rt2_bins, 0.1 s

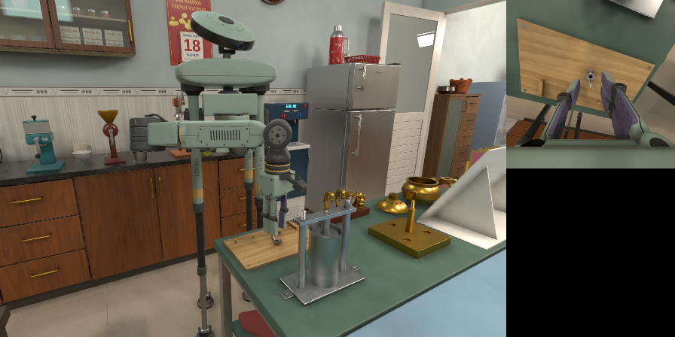R 617 61 60, 0 0 -100, 53 -85 0, 36. Base. Camera 1262 -141 397, -94 20 -26, 21 98 -1

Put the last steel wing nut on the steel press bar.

0 128 128 120 128 128 130 179 128 128 128
